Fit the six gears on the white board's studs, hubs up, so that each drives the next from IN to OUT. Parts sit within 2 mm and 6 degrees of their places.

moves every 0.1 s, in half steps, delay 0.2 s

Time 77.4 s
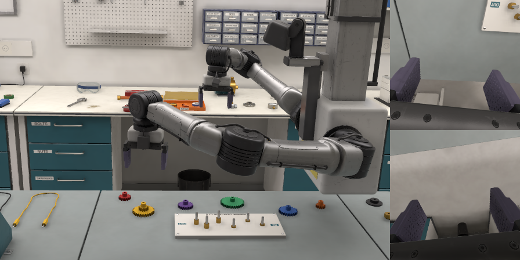C516 R519608688497600497401497489094e552579763 L467628585500600500600500493094e529596534

hold
R500498500 L500498500
R500490500e500490500 L500490500e500490500
R500478500e500478500 L500478500e500478500
R500468500e500466500 L500468500e500466500
R500460500e500460500 L500460500e500460500
R500452500e499456498 L500450500e501454502
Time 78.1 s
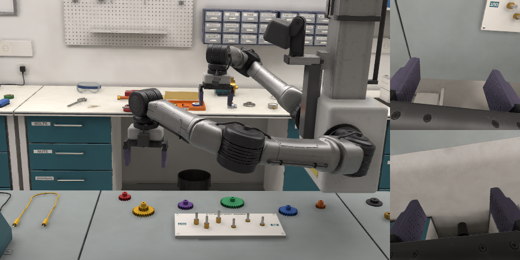C516 R520605688498600497401497489094e552577763 L467625585500600500600500493094e529594534

R500448500e499456498 L500448500e499454503
R500454500e500456500 L500454500e501456502
R500458500e500458500 L500458500e500458500
R500460500e500458500 L500460500e500460500
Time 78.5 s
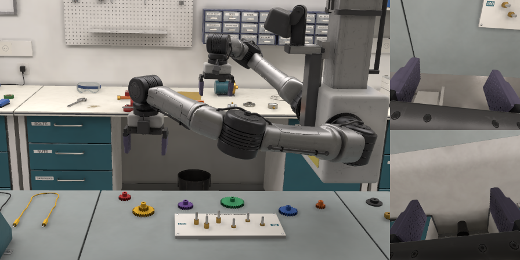C516 R520596689497600497401497489094e552568763 L467616585500600500600500493094e529585534

R500456500e500458500 L500458500e500458500
R500458500e500458500 L500460500e500458500
R500458500e500458500 L500458500e500458500
R500460500e500458500 L500460500e500460500
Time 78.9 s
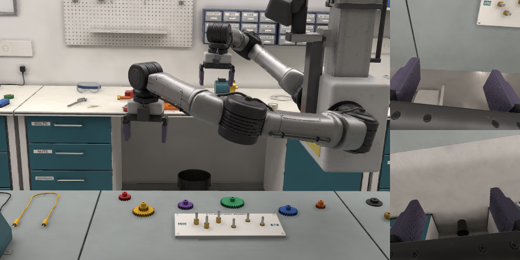C516 R520586689497600497401497489094e552559763 L467607585500600500600500493094e529576534

R500458500e500458500 L500458500e500458500
R500460500e500460500 L500460500e500458500
R500458500e500460500 L500458500e500458500
R500462500e500460500 L500460500e500460500
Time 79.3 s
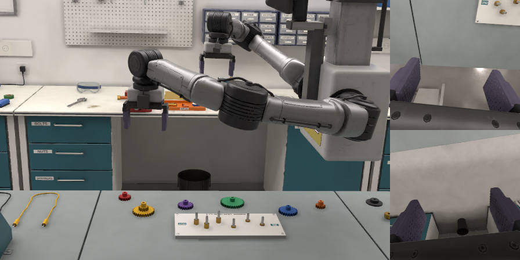C516 R520578689497600497401497489094e552550763 L467598585500600500600500493094e529567534

R500460500e500460500 L500460500e500460500
R500460500e500460500 L500460500e500460500
R500460500e500460500 L500460500e500460500
R500460500e500460500 L500460500e500460500
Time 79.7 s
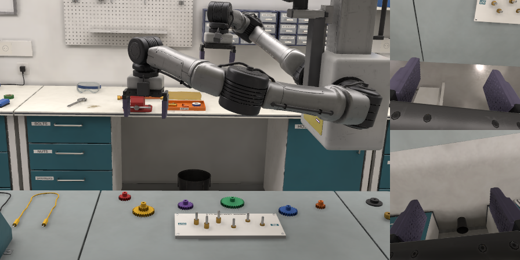C516 R520569689498600497401497489094e552541763 L467589585500600500600500493094e530558534

R500462500e500460500 L500460500e500462500
R500462500e500460500 L500462500e500462500
R500462500e500460500 L500462500e500460500
R500464500e498462501 L500466500e500462500
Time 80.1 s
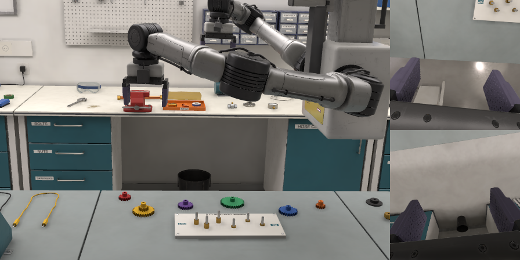C516 R520561689498600497401497489094e552533763 L467581585500600500600500493094e530550534

R500472500e499466503 L500472500e499466498
R500486500e501478504 L500486500
R500496500e500492500 L500496500
hold
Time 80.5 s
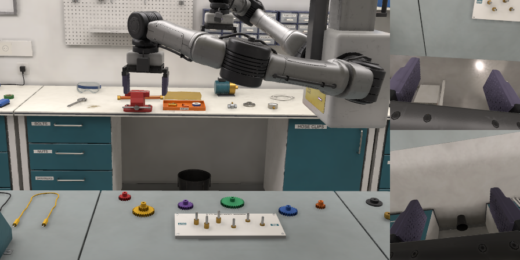C516 R519553688497600497401497489094e552525763 L467573585500600500600500493094e529542534

hold
hold
L500498500
hold
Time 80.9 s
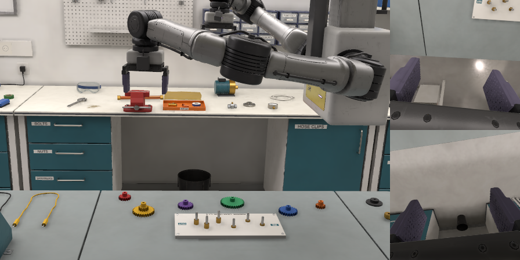C516 R519553688497600497401497489094e552524763 L467573585500600500600500493094e529541534

R498502494497498497500
R497508482490494491500
R493514466483490485500e483504490
R491518450475488480500e478502483
R485522437465486473500e470510480
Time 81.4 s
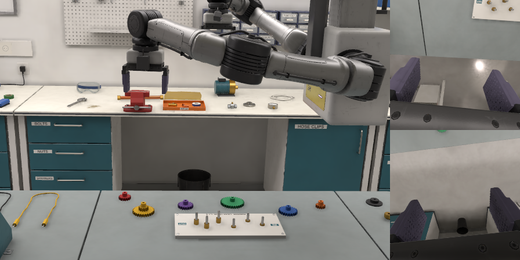C516 R519554686502600492401501486094e551525763 L467573585500600500600500493094e529541534

R480524424458488470500e462520476
R471526412449490469500e457526472
R460524402441496470500e454526467
R444526398435504472500e451534464
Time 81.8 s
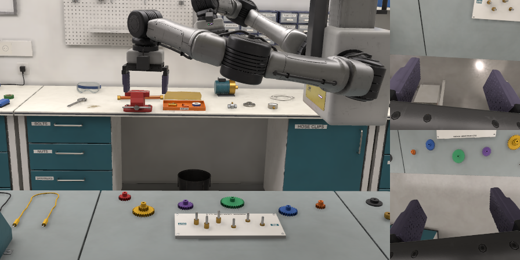C516 R516559672523592468404515475094e545527759 L467573585500600500600500493094e529541534

R423530395434516475500e447546459
R403538399435528479500e448550456
R383550407440540485500e448556452
R363568421447552491500e453562452
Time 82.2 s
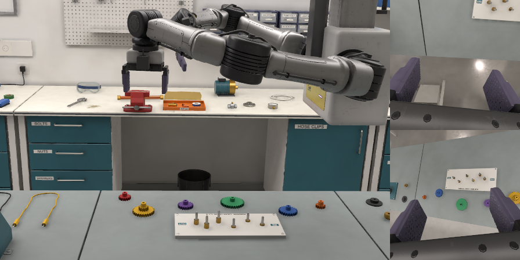C516 R502565650535562430406521471094e534534751 L467573585500600500600500493094e529541534

R349592440459562495500e456570451
R344618461475568497500e459574447
R351642482489572500500e466574447
R364660505504572500500e474576452
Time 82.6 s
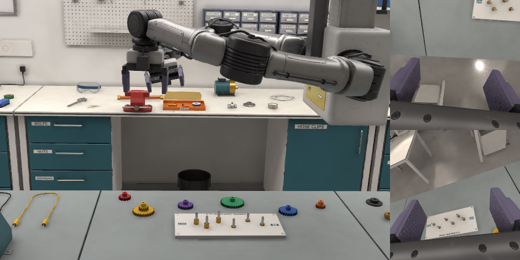C516 R473581635506532405402522501094e524546740 L467573585500600500600500493094e529541534

R383674525516568498500e478578451
R406678540526562496500e486572454
R433678548532556494500e492568458
R457668554536548492500
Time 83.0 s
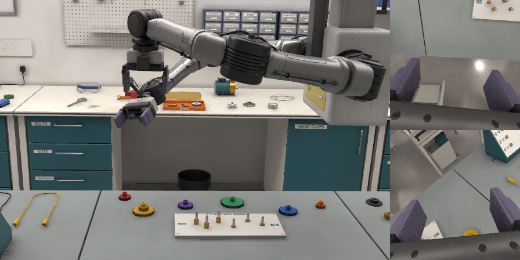C516 R446615637462536415414521547094e518562729 L467573585500600500600500493094e529541534

R477652555539540489500
R490630551537532490500e500552468
R501604545530524490500e500542474
R507582538524518490500e503532481
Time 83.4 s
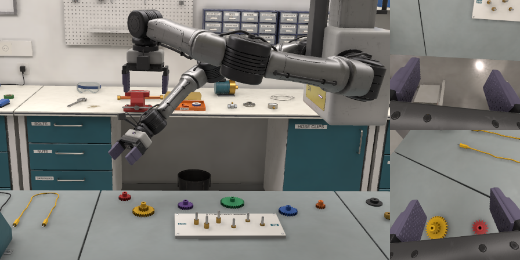C516 R438648647442558443435509576094e516576720 L467573585500600500600500493094e529541534

R506554526517512493500e504522488
R505530513509506496500e501512493
R501510504504502499500e501502497
hold
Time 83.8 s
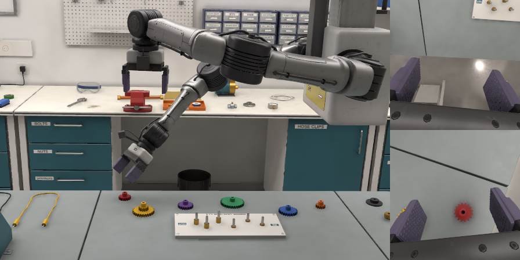C516 R439664654440569460445501583094e517583716 L467573585500600500600500493094e529541534

hold
hold
R500512500500500500460
R498522501500500500460
R498530501500500500460
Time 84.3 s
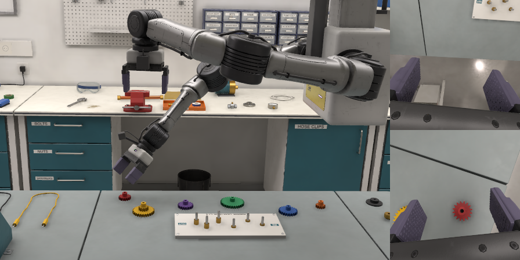C516 R439664655440569461445500584094e517584716 L467573585500600500600500493094e529541534

R496530501
R496530501
R498530501500500500460
R497530499500500500460
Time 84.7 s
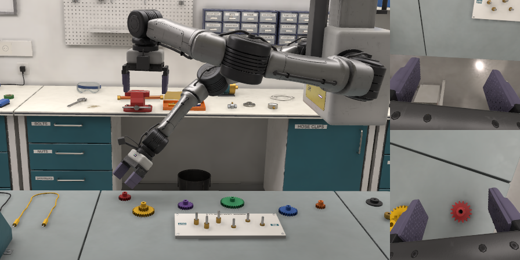C516 R439670655440569460445500584085e518587713 L467573585500600500600500493094e529541534

R497530499
R498528501
R498524501500500500460
R500516500500500500460
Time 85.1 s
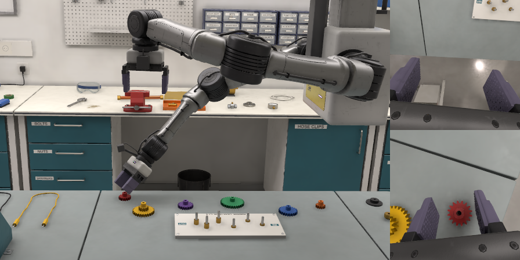C516 R438676655440569460445500583049e518592708 L467573585500600500600500493094e529541534

R500508500
hold
hold
hold
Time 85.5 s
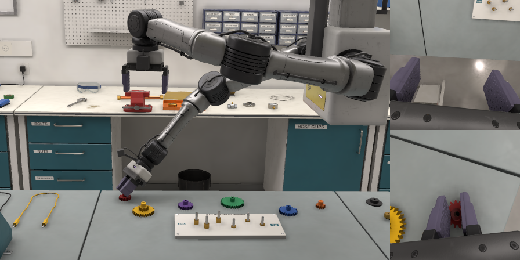C516 R438680655440569460445500584017e519595705 L467573585500600500600500493094e529541534

R506480498
R517460493500496500500
R541444484500492500500
R570444470499488498500
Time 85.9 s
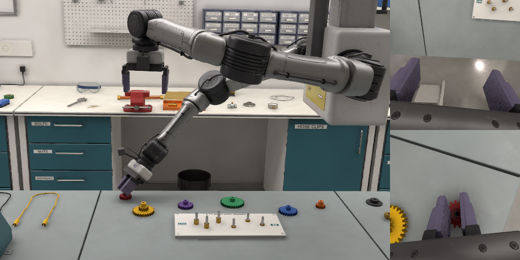C516 R439677654440569460445500583017e519594707 L467573585500600500600500493094e529541534

R591448459500484500500
R598458454500482500500e517496558
R602470453500482500500
R606478453499482498500
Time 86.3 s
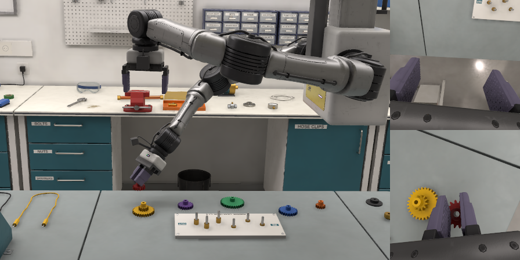C516 R454666648444569455437500578017e520588721 L467573585500600500600500493094e529541534

R606482453497482499500
R606486453500480500500
R606490453500480500500
R606490453500480500500
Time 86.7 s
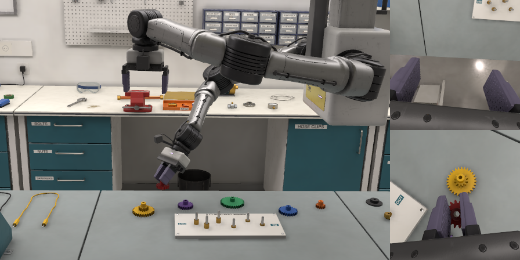C516 R476661638450569448428500569017e524589729 L467573585500600500600500493094e529541534

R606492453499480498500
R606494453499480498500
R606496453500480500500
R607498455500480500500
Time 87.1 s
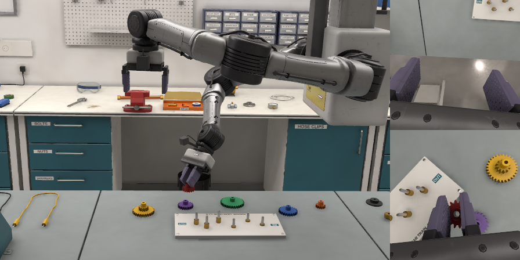C516 R499659629458570441419500558017e525592730 L467573585500600500600500493094e529541534

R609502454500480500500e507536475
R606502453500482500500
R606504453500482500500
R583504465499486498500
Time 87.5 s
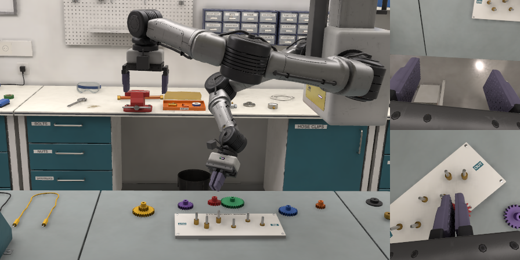C516 R521659619467569436411500546001e526598726 L467573585500600500600500493094e529541534

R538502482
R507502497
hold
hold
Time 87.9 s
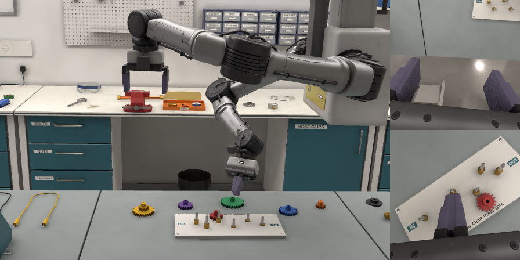C516 R535659613472569434408500539000e527604719 L467573585500600500600500493094e529541534

R487504501500488500536
R475506502502474499500
R465508503503468501500
R468510502503464501500
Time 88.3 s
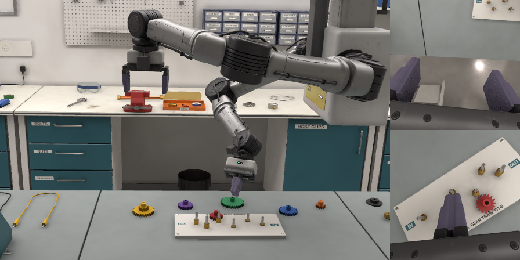C516 R533660613476570432406500533000e526603719 L467573585500600500600500493094e529541534

R474514504502464499500
R474514504502464499500
R475518503502464499500
R477522503502464499500
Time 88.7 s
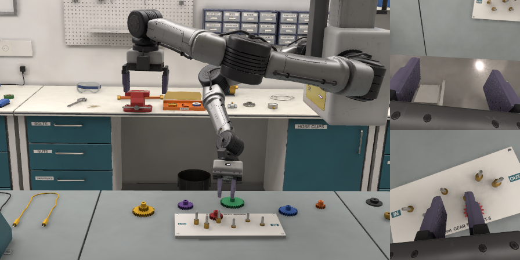C516 R527662614494571429400500509034e519589716 L467573585500600500600500493094e529541534

R482528503503466501500
R486532503503468501500
R493530503502480499500
R496524501
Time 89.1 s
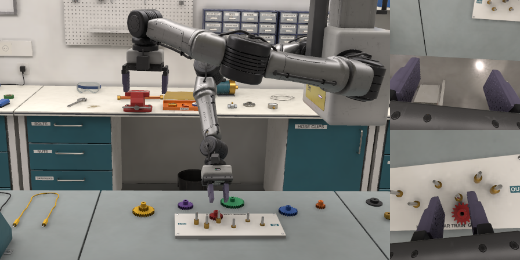C516 R522668614511571431401499483036e513577705 L467573585500600500600500493094e529541534

R501514502
hold
hold
hold
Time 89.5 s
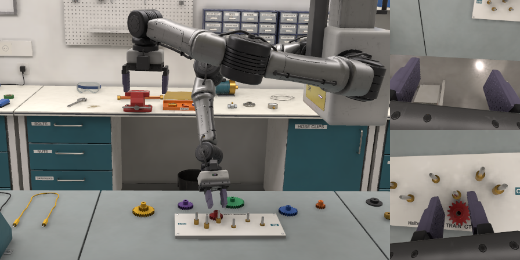C516 R522672615516572432403500477036e513576699 L467573585500600500600500493094e529541534

R500500500
R500506500
R500518500
R500524500
R500524500
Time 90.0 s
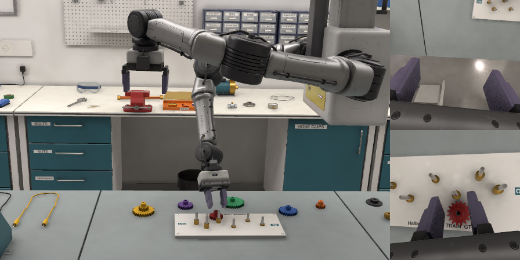C516 R522672615516572432403500477036e513577699 L467573585500600500600500493094e529541534

R500518500500498500464
R500510500
R500504500
hold
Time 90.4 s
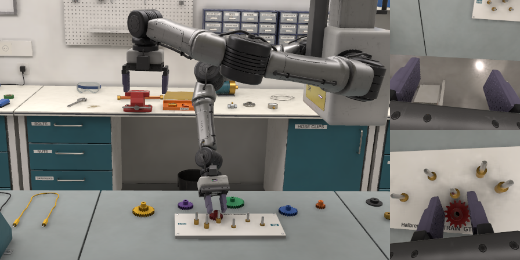C516 R522677615516572432403500477036e514581698 L467573585500600500600500493094e529541534

hold
hold
hold
hold
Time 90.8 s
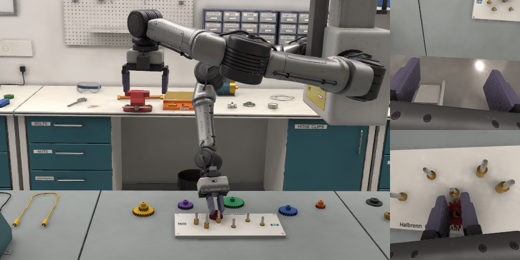C516 R522677615516572432403500477017e514581698 L467573585500600500600500493094e529541534

hold
R500480504
R499460507500502500500
R505446507501506502500
R517446500500512500500
